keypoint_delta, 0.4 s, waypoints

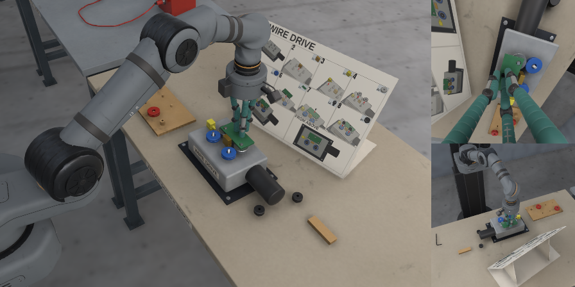R 85 770 843, 0 100 1, 2 1 -100, 15. Base. Camera 877, 1 70 71, 100 -2 0

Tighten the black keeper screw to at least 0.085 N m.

R500500500500500486500500515 B500500500
